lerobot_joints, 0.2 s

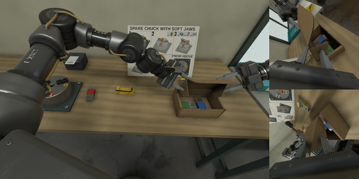R joints 106 32 -128 67 -18 70 -1, 621 -189 151, -23 78 -58, -33 -62 -71, 44. L joints 101 26 -107 109 -23 -9 42, 567 -32 151, 32 -75 -58, -65 27 -71, 41. Torso joints 671. Base. Head 22 47. Camera 125 30 527, 63 25 -73, 37 -93 0
{"right_j1.pos": 105.8, "right_j2.pos": 31.9, "right_j3.pos": -128.2, "right_j4.pos": 66.9, "right_j5.pos": -17.8, "right_j6.pos": 69.7, "right_j7.pos": -1.4, "right_grip.pos": 40, "left_j1.pos": 100.6, "left_j2.pos": 26.4, "left_j3.pos": -106.5, "left_j4.pos": 108.7, "left_j5.pos": -22.9, "left_j6.pos": -8.8, "left_j7.pos": 42.5, "left_grip.pos": 37, "t1.pos": 671.0, "forward.pos": 0.0, "left.pos": 0.0, "turn_left.pos": 0.0, "pan.pos": 21.8, "tilt.pos": 46.9}

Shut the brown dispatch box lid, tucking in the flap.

{"right_j1.pos": 107.7, "right_j2.pos": 33.1, "right_j3.pos": -131.1, "right_j4.pos": 71.8, "right_j5.pos": -14.8, "right_j6.pos": 65.9, "right_j7.pos": -8.5, "right_grip.pos": 40, "left_j1.pos": 102.7, "left_j2.pos": 24.2, "left_j3.pos": -109.3, "left_j4.pos": 110.0, "left_j5.pos": -22.7, "left_j6.pos": -11.0, "left_j7.pos": 36.1, "left_grip.pos": 40, "t1.pos": 671.3, "forward.pos": -0.1, "left.pos": 0.0, "turn_left.pos": 0.0, "pan.pos": 21.7, "tilt.pos": 46.9}
